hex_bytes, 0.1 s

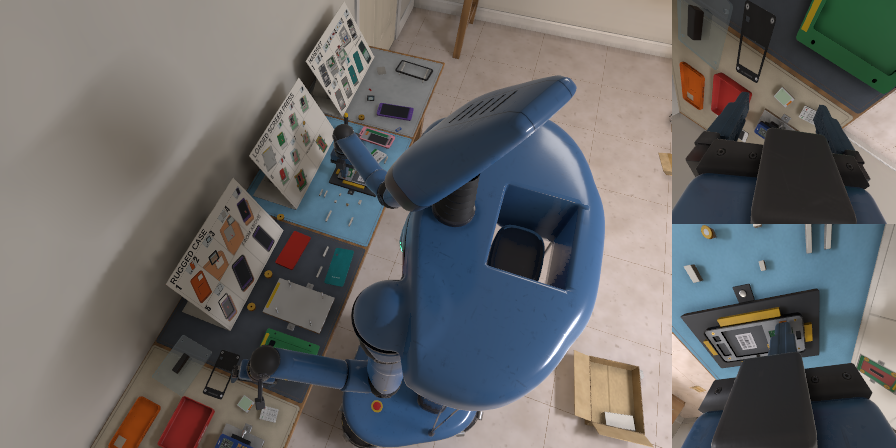R -24 1477 1143, 0 100 0, -93 0 37, 0. L -300 1388 325, -33 94 1, 94 33 -8, 94. Base. Camera 1518, -3 85 52, 100 4 0

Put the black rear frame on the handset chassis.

8497EA79579D7C481DFFF84A76B88B7B380083C33C800800800
